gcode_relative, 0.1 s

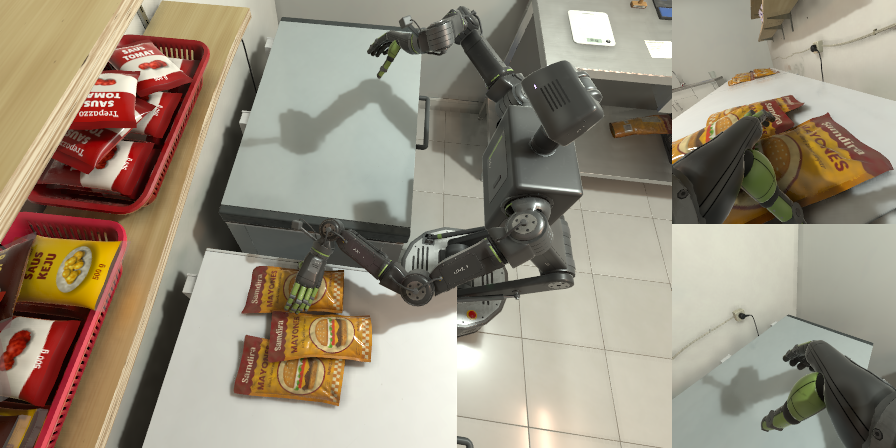R 482 -276 350, 59 22 -78, 35 -94 0, 88, tips 15 -5 125, 21 98 125, 4 98 125, -12 99 122, -28 99 105. L 651 360 23, 45 27 -85, 0 -95 -30, 96, tips 16 36 106, 21 -130 107, 4 -131 108, -13 -131 105, -30 -124 85. Camera 456 716 1177, 7 -46 -89, -99 -14 -1

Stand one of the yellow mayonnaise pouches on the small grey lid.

T1 G91 G1 X0.0 Y0.0 Z0.0 A0.0 B0.0 C0.0 S88.5
T2 G91 G1 X-0.3 Y-0.4 Z-1.3
